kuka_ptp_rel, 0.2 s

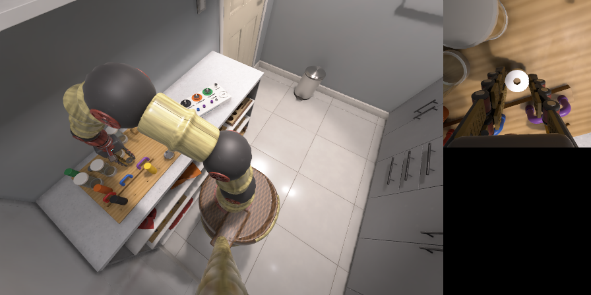R joints -16 12 36 86 0 45 34, 582 154 58, 1 0 -100, -31 -95 0, 33. Torso joints 178. Base. Camera 13 141 799, 25 -38 -89, -83 -55 1

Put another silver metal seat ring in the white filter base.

PTP_REL {A1 0.43, A2 -0.84, A3 -0.43, A4 0.31, A5 0.02, A6 0.94, A7 -0.44}
GRIP(27.0)
